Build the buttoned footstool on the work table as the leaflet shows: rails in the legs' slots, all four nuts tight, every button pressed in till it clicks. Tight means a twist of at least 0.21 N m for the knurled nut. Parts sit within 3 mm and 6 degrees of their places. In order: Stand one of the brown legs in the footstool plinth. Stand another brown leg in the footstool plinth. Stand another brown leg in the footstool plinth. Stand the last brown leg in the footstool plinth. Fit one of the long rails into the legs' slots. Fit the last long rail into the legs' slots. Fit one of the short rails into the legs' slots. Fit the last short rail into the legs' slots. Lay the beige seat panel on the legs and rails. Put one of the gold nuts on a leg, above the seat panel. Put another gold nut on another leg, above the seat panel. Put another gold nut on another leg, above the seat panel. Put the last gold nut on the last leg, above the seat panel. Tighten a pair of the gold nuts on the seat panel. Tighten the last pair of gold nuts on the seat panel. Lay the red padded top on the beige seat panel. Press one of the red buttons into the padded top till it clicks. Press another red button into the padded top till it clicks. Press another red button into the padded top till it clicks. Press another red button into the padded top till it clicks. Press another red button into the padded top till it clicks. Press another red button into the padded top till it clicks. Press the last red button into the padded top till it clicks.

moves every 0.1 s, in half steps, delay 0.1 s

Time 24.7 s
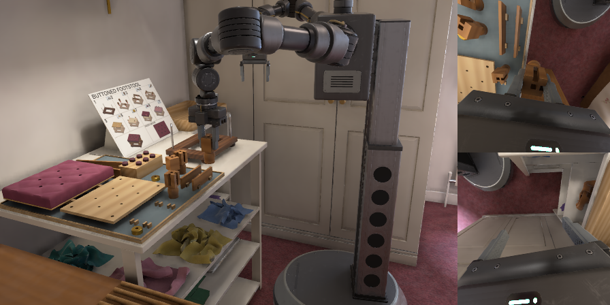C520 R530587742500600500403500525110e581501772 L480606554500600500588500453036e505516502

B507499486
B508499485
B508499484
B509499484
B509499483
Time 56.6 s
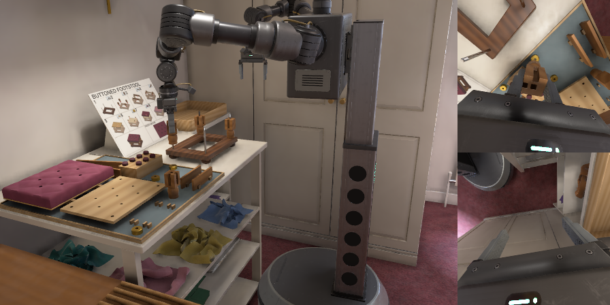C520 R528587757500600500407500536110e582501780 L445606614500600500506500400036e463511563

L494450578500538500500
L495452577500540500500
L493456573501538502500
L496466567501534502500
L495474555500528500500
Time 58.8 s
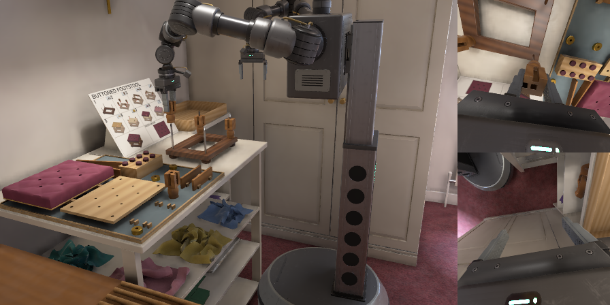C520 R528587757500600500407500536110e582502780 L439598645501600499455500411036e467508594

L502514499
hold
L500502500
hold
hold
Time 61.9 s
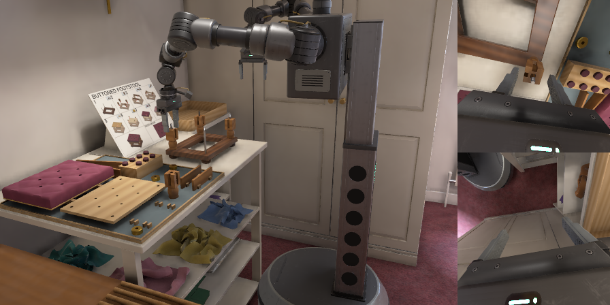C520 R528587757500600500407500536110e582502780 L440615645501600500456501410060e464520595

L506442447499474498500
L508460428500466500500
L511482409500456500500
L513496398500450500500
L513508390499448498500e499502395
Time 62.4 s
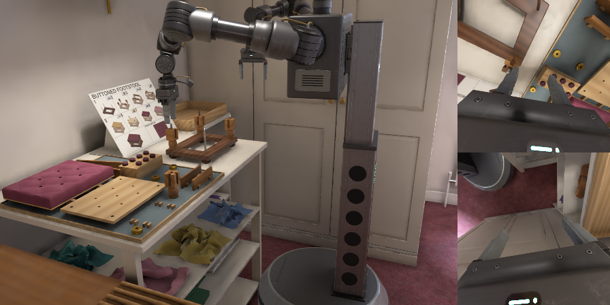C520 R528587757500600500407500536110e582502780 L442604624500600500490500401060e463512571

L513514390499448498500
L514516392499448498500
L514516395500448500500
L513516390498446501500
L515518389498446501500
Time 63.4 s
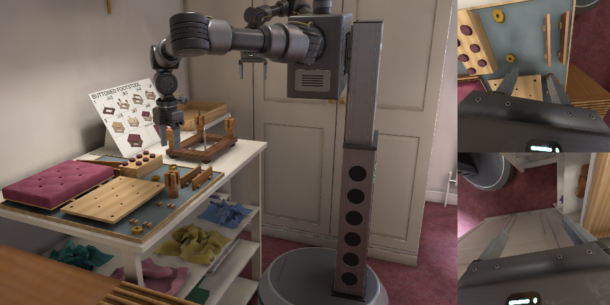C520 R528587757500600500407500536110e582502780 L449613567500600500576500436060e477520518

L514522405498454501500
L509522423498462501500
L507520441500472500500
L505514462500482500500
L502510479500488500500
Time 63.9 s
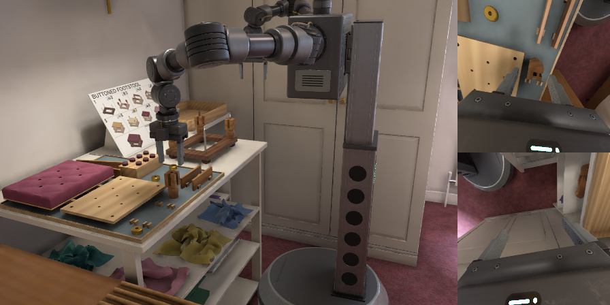C520 R528587757500600500407500536110e582502780 L452618548500600500592500461060e486525506

L500506490
hold
hold
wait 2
L501516502
L501534502500502500500
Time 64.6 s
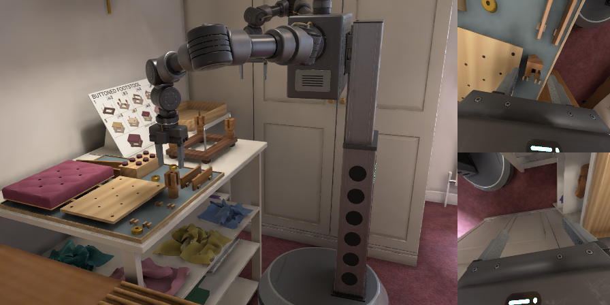C520 R528587757500600500407500536110e582502780 L452619547500600500593500464060e488526504

L500546500
L499550498
L500546500
L500538500
L500522500
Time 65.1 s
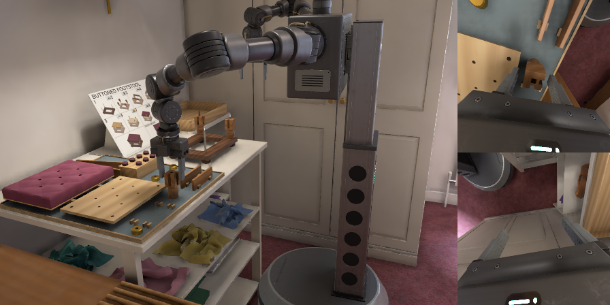C520 R528587757500600500407500536110e582502780 L452630547500600500593500464060e486530506

L500510500500500500468
hold
L501502502
hold
hold
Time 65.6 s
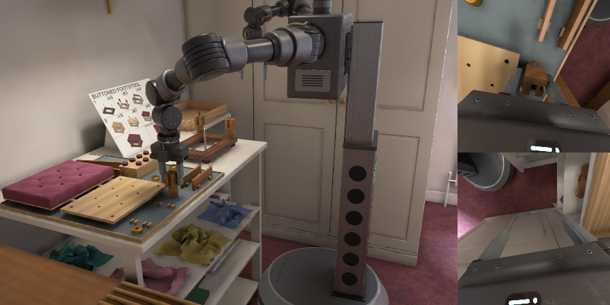C520 R528587757500600500407500536110e582502780 L452633547500600500593500464036e485532507

hold
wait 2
L500484500500500500490
L500470500
L502464499
L500466500
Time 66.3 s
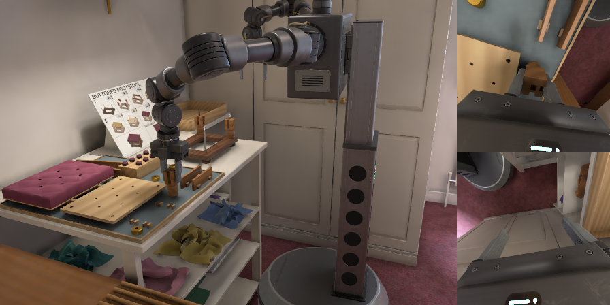C520 R528587757500600500407500536110e582502780 L452629547500600500593500464036e486530506

L500478500
hold
hold
hold
L503494508500510500500
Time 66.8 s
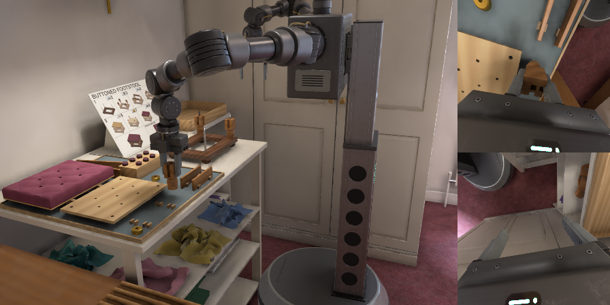C520 R528587757500600500407500536110e582502780 L452626547500600500593500464036e487529505

L505486518500522500500
L507476531498536501500
L512470545500552500500
L514462558500570500500
L518460568500580500500
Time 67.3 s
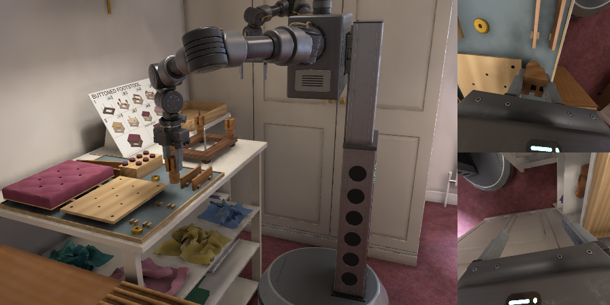C520 R528587757500600500407500536110e582502780 L453621553500600500581500441036e485527508

L520460574499588498500
L521462578500592500500
L521462578500592500500e466470556
L520464577500592500500e468464559
L521464578502592499500e470458565
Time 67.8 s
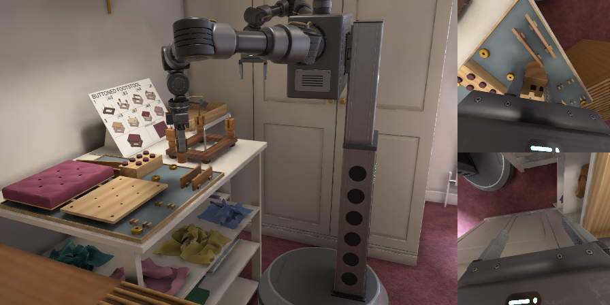C520 R528587757500600500407500536110e582501780 L458611572499600500513500401036e476521519

L521466578500592497500e472452568
L520464577499592498500e475454572
L520466577500592500500e479462571
L521464578500592500500e482464569
L523464577502594499500e487464572
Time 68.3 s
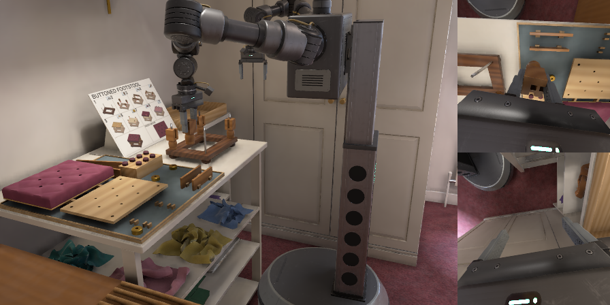C520 R528587757500600500407500536110e581501780 L464601595500600500428499431036e468507542

L521464578502594499500
L520466577500592500500
L520470574500588500500
L518476568500582500500
L516484557502570499500
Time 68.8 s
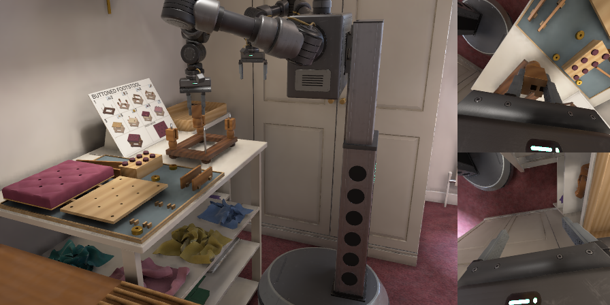C520 R528587757500600500407500536110e581501780 L470592615500600500400500507036e467500561

L512490545500556500500e503484549
L509496530500536500500e503488535
L504498519500522500500e501494519
L501500509502510499500e500500507
hold
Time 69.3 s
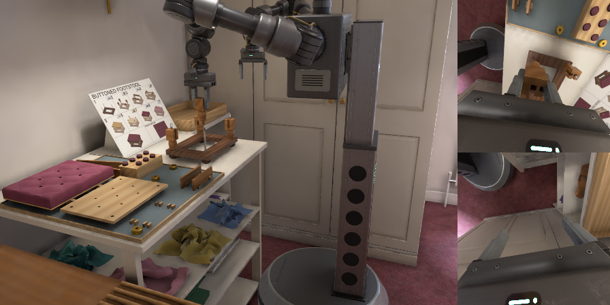C520 R528587757500600500407500536110e582502780 L472591625500600500410500544036e467498568

L500500497500500500500
hold
hold
hold
hold
L503512508
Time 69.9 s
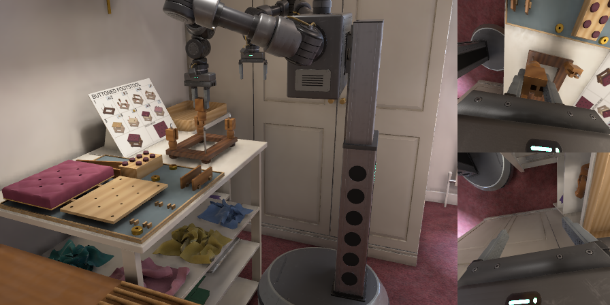C520 R528587757500600500407500536110e582501780 L472591624500600500411500545036e467498568

L506524515
L507530517
L506528513
L502524506
L501520502
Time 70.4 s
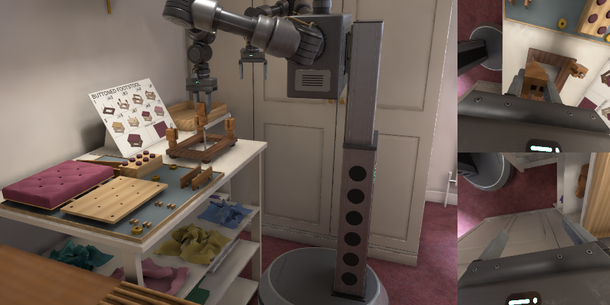C520 R528587757500600500407500536110e582501780 L474597628500600499411500545036e465502573

L502516499
L502514499
hold
hold
hold
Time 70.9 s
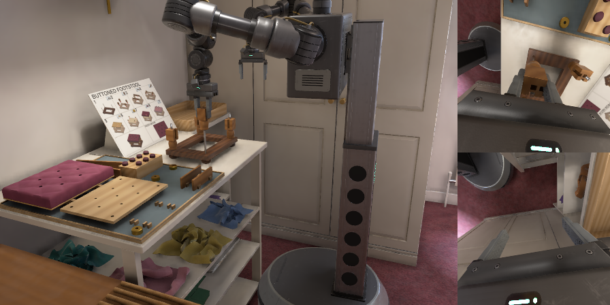C520 R528587757500600500407500536110e582501780 L474601628500600500411500545036e465505574

hold
L500518500
L500540500
L500562500
L500572500
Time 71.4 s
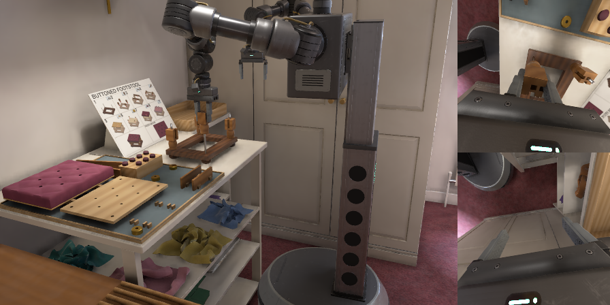C520 R528587757500600500407500536110e582501780 L474608628500600500411500545036e463510575

L499576498
L499572498e494550516
L500558500
L500540500
L500520500
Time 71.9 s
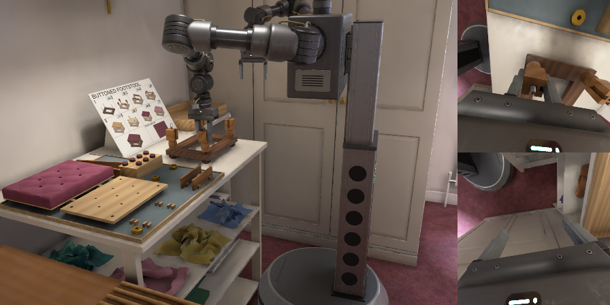C520 R528587757500600500407500536110e582502780 L474625628500600500411500545036e461523578

hold
hold
L500500500500500500516
hold
hold
L502498499
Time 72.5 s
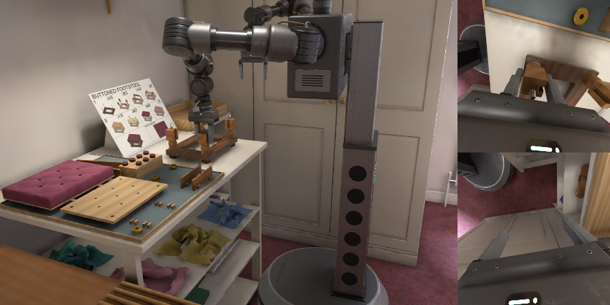C520 R528587757500600500407500536110e582502780 L473626628500600500411500545052e461523578

hold
hold
hold
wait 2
L500488500
L500474500
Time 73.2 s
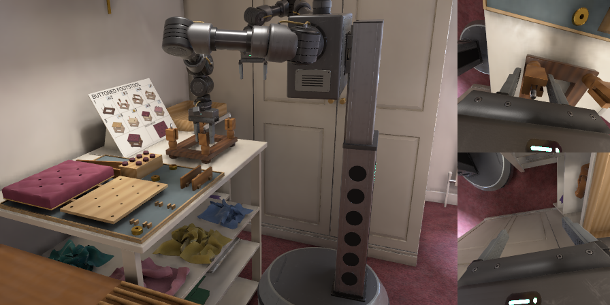C520 R528587757500600500407500536110e582502780 L474625628500600500411500545052e461522578

L500454500
L497438500500496500478
L490430497501484502500
L484430494501470502500
L473440492501452502500
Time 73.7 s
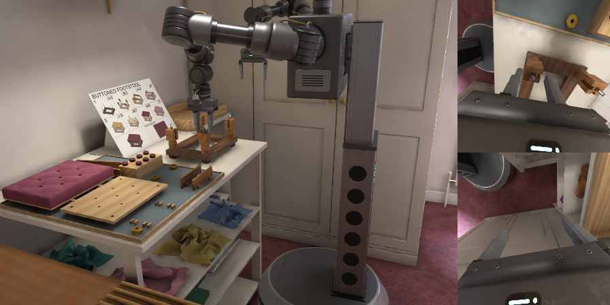C520 R528587757500600500407500536110e582502780 L472611627499600500407499538031e463511574

L463454489502436503500
L453474489503422505500e503486476
L449490487503414505500e501498480
L446500486506410505500e499508481
L446506486506408505500
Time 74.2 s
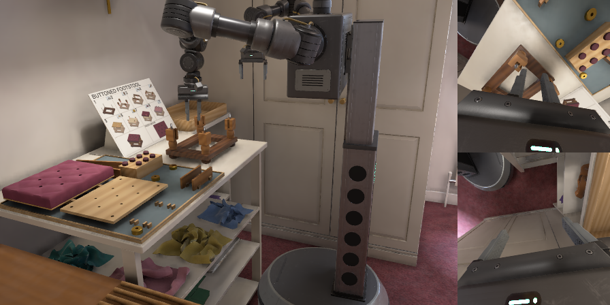C520 R528587757500600500407500536110e582501780 L462602625496600501402496480030e464508568

L445510485508408504500
L446512486511408505500
L446512486511408505500
L446514486511408505500
L445516485512408504500
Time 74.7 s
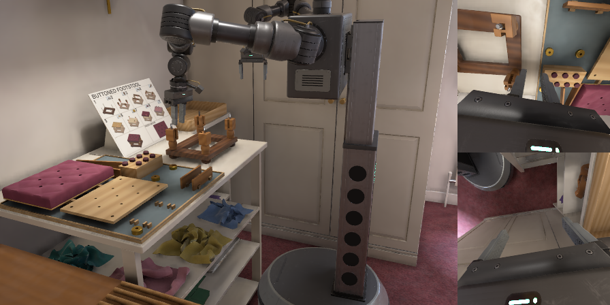C520 R528587757500600500407500536110e582502780 L447605621490599503458498409030e462515562

L446514486512410504500e498520490
L445514485513408505500e499516491
L446514486515408504500
L448514485517410503500
L446514486518410502500
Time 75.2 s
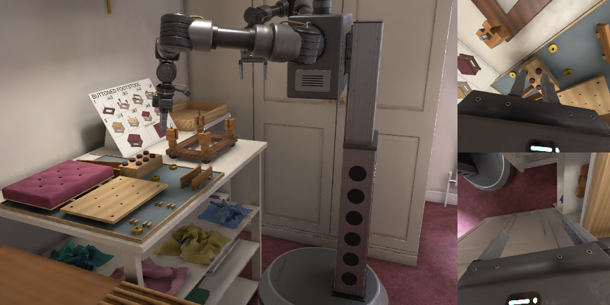C520 R528587757500600500407500536110e582502780 L434609617484599504532509406030e462520560

L446516486518408502500
L445514485520408503500
L446514486520410503500
L447514484521410502500
L446514486523412501500e498524501
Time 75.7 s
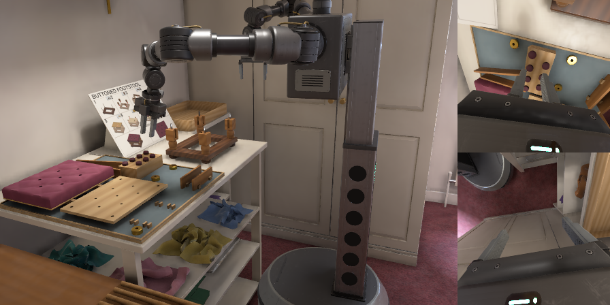C520 R528587757500600500407500536110e582502780 L418613614478597505593523471030e461530559

L445514485523412501500e499522506
L446514486526410502500e499522506
L446514486526410502500e500530507
L446518486526412502500e501532512
L449524487527414500500
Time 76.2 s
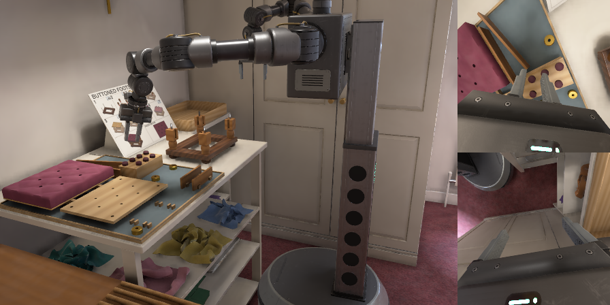C520 R528587757500600500407500536110e582502780 L403617610473596506582520553030e461537561

L450530489526418502500
L455538488523426501500
L463540492521440502500
L473538492516454501500
L484530494510472500500
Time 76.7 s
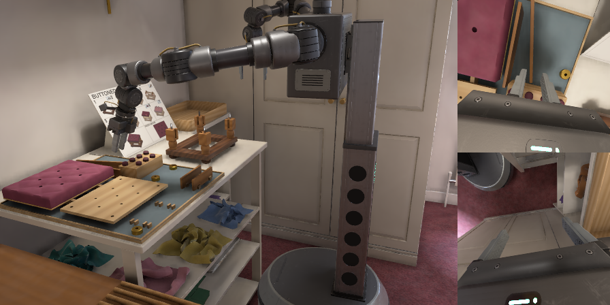C520 R528587757500600500407500536110e582501780 L392626607468594507531504595030e462547567

L490520497506484501500
L496510498
L498502501501498502500
hold
hold
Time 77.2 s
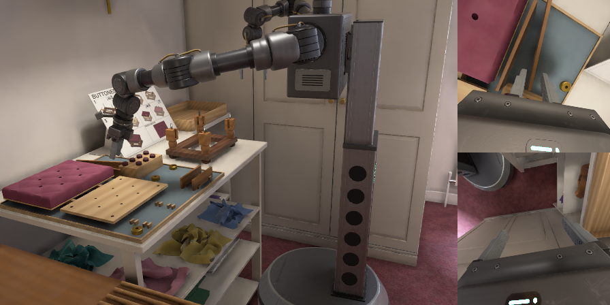C520 R528587757500600500407500536110e582501780 L390630606467594507520500598030e462549569

hold
L502514499500502500500
L503528500
L503538500
L501540502
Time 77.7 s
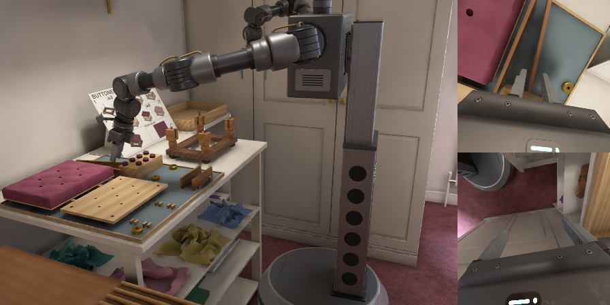C520 R528587757500600500407500536110e582501780 L390634606467594507521500598030e462551569

L501536502
L502530499
L500518500
L500508500500500500470
hold
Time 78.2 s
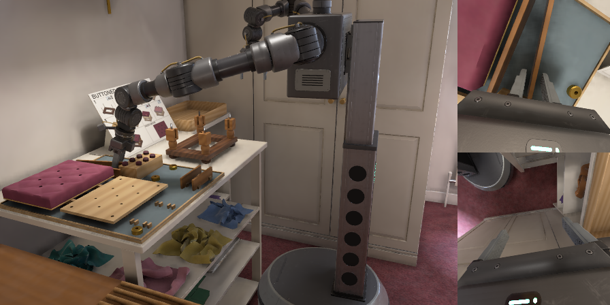C520 R528587757500600500407500536110e582501780 L390641606467594507521500598030e464556572

L500502500
hold
hold
hold
hold
L502486499
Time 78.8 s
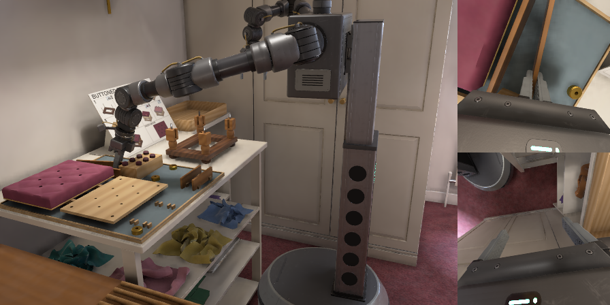C520 R528587757500600500407500536110e581501780 L390642606467594507521500598007e464556573

L502470499
L499462498
L498466501
L500480500
L500492500
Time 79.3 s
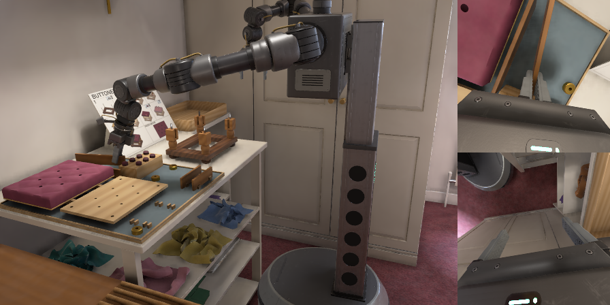C520 R528587757500600500407500536110e582501780 L390635606467594507521500598007e463552570

hold
hold
L502490503500502500500
L506478505500506500500
L514462512499512498500e494470485
L524452520498522497500
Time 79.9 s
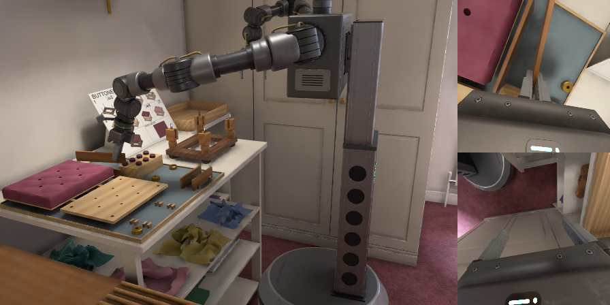C520 R528587757500600500407500536110e582502780 L391631607467594508524500597007e462549567

L536442531494534495500
L548436544494544492500
L559440556494556492500
L568446565494564492500
L573454569494570492500
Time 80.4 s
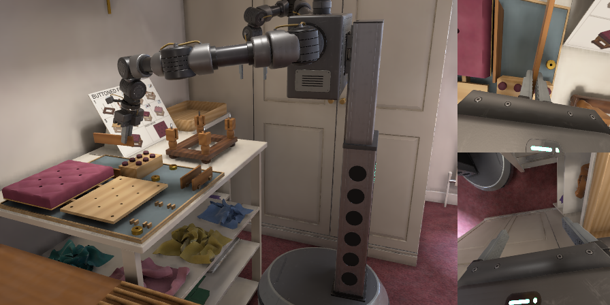C520 R528587757500600500407500536110e582502780 L401618616475596514554502584007e461540565

L577460571497574492500e495458523
Re500500500 L579466574500578493500e498456526
L582472574503578493500e500464527
L585478575505578494500
L580476576508576497500
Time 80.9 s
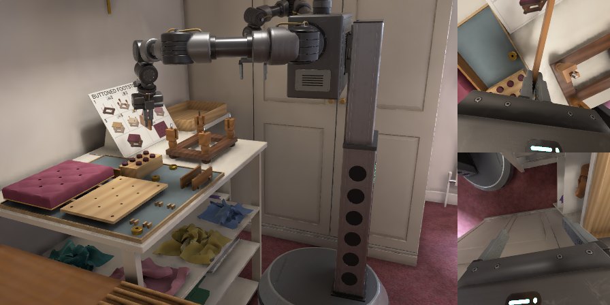C520 R528587757500600500407500536110e582502780 L424607637495597523597499525007e461529572

L577488571512574499500
L572494567512570499500
L560502553512556499500
L546506544510542500500
L531508527507528500500
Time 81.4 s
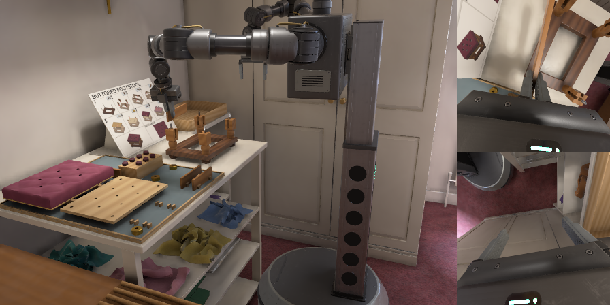C520 R528587757500600500407500536110e582502780 L442605653512595529594499466007e461529580

L519506516504518499500
L509504506
hold
L500500500
hold
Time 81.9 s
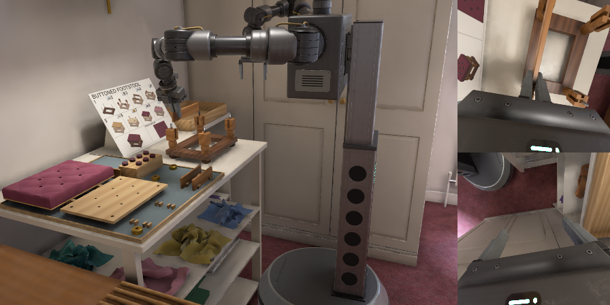C520 R528587757500600500407500536110e582502780 L445606657515594530589500455007e461530581

hold
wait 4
L500514500
L500526500
L500528500
L499522498
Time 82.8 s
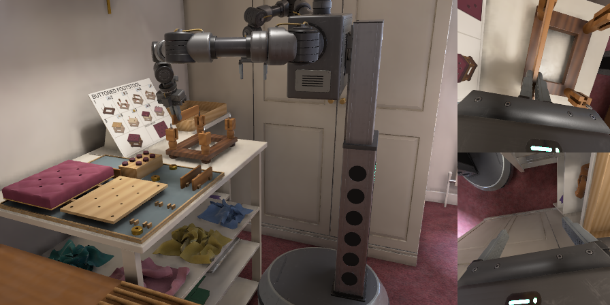C520 R528587757500600500407500536110e582502780 L445611657515594530589500455007e461533582

L500520500
L500518500
L500516500501500502500
L500516500
L500512500
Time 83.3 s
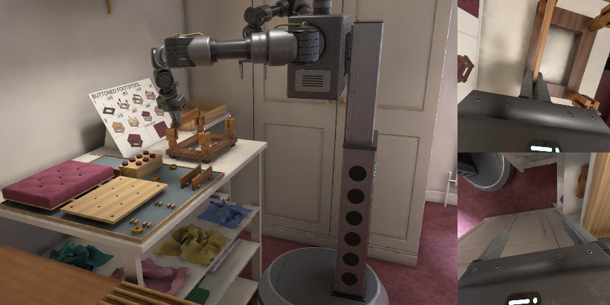C520 R528587756500600500407500536110e582502780 L445615656515594532590501455007e461536581

hold
hold
hold
L501488502
L501476502
L501466502
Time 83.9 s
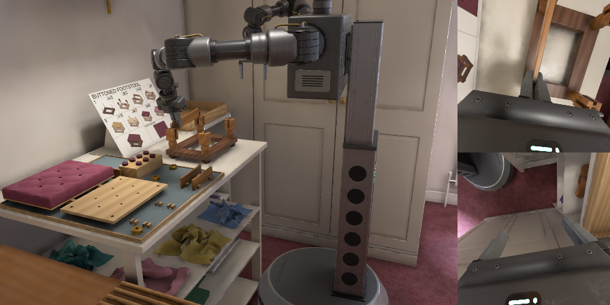C520 R528587757500600500407500536110e582502780 L445615656515594531590500455007e461536581

L502466499e498472497
L499468498
L499474498
L500484500
hold
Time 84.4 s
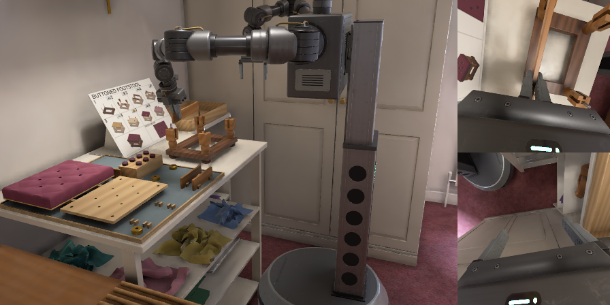C520 R528587757500600500407500536110e582501780 L445607657515594531589501455007e461529581

hold
hold
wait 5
L506492498
L515484494
L530480491
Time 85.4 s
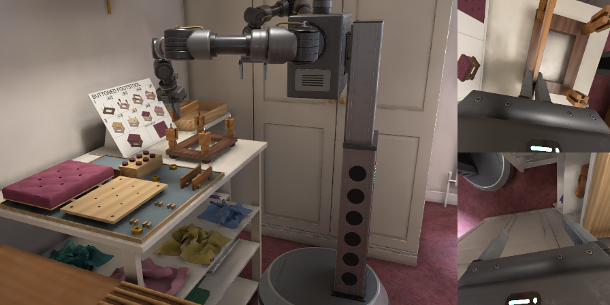C520 R528587757500600500407500536110e582501780 L446606657515594531589500455007e461529580

L547478487
L568480482
L584484477499498498500
L598492472
L604498471e501506467
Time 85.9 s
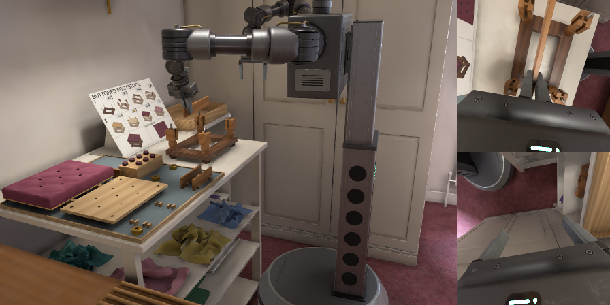C520 R528587757500600500407500536110e582501780 L462601652514594531590501456007e461529570

L604506471e502506474
L602514472499500498500
L595530475
L582548477
L568566482
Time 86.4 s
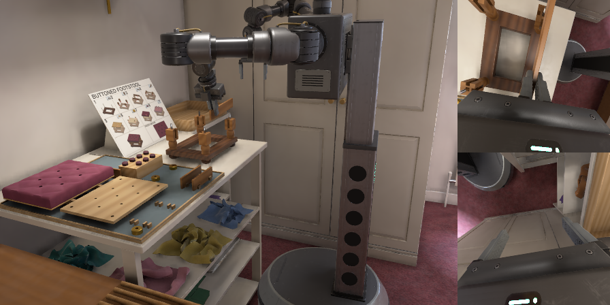C520 R529587757500600500407500536110e582502780 L488605645514594530590500457007e461534567

L557580484
L547588487500498500500
L539590490
L529578492
L521562495e512550499
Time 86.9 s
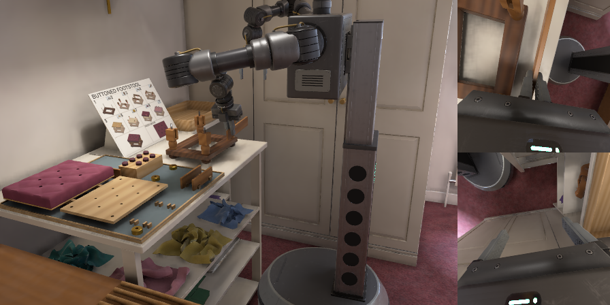C520 R528587757500600500407500536110e582502780 L501625642514594530590500457007e462550568

L514544495e508530497
L508526497
L503512498
hold
hold
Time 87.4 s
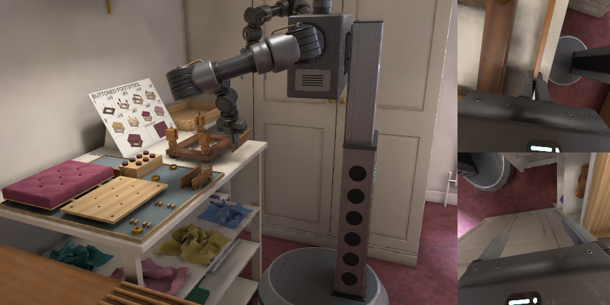C520 R528587757500600500407500536110e582501780 L504635641514594530591500457007e464558568

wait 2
L500514500
L500528500
L500532500
L500526500
L502520499
